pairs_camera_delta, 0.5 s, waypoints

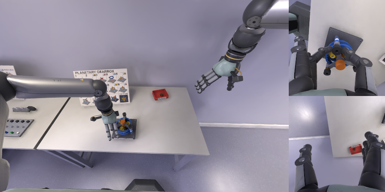R 337 -41 519, 0 69 73, -100 -2 2, 126, tips 0 -75 145, 23 74 147, 0 74 147, -23 74 147. L -197 186 683, 0 68 73, -23 -71 67, 20, tips 0 20 145, 23 -84 143, 0 -18 146, -23 -78 145. Base. Camera 748, 0 -68 -73

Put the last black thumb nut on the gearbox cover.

R: position x=+0 y=+0 z=+0 index index_x=+0 index_y=+0 index_z=+0 middle middle_x=+0 middle_y=+0 middle_z=+0 | L: position x=+0 y=+0 z=+0 grip=+8 thumb thumb_x=+0 thumb_y=+4 thumb_z=+0 index index_x=+0 index_y=-4 index_z=-3 middle middle_x=+0 middle_y=-3 middle_z=+0 ring ring_x=+0 ring_y=-5 ring_z=-2 | base forward=+0 left=+0 turn_left=+0.0
